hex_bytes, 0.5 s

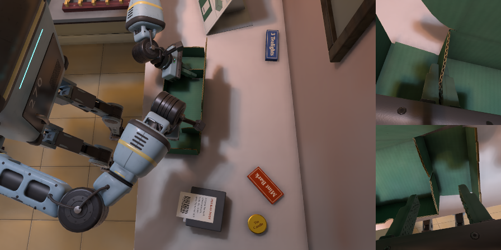R -121 892 277, -5 100 6, -9 5 -99, 60. L -66 969 510, 70 71 -5, -7 0 -100, 2. Base. Camera 1005, -8 95 30, 100 9 0

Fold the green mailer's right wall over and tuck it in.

84AA4A6D1A548BC7ED451800800800800800800F8D800800800
